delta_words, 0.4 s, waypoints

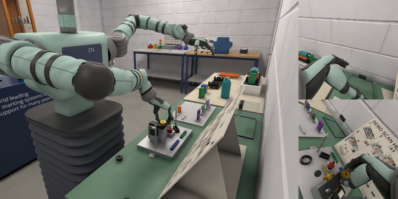R 48 360 687, -1 100 2, 97 2 -24, 18, tips 12 25 104, 21 56 106, 5 56 105. L 288 129 1009, 12 64 -76, -99 0 -15, 81, tips 13 9 104, 18 -86 105, 4 -88 105. Base. Camera 469, -1 36 93, 100 2 0

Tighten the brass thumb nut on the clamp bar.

R right 1 tipnear 1 cw 39 close 14t501509497i499494499m500492497 L right 0 tipaway 0t500500500i500498500m500500500 B500500500
